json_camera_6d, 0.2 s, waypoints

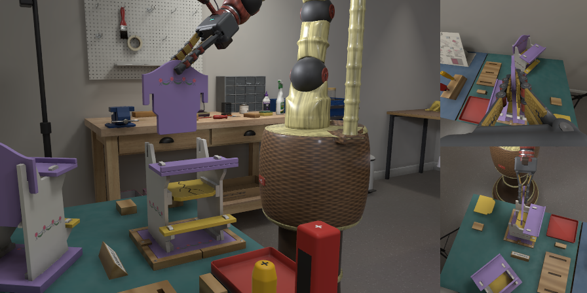R -96 -187 903, -60 71 -36, -63 -14 77, 8. Camera 419, 0 -98 -19
{"arm": {"position": [-0.096, -0.187, 0.903], "rotation": [-0.498, -0.687, -0.530, -0.627, -0.137, 0.767], "gripper": 0.008}}

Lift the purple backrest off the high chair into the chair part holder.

{"arm": {"position": [-0.089, -0.175, 0.873], "rotation": [-0.422, -0.683, -0.596, -0.745, -0.113, 0.658], "gripper": 0.000}}
